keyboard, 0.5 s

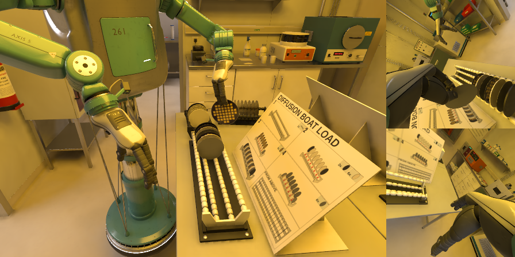R -127 305 355, 0 100 0, 75 0 -66, 96, tips 15 -12 123, 21 106 124, 4 106 125. L 106 276 678, 21 97 -15, 30 8 95, 0, tips 15 -41 124, 21 -52 125, 4 -53 125. Base. Camera 517, 0 50 87, 100 -1 0

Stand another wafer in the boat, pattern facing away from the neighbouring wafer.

L> a32 f4 s63 i2 q16 j11
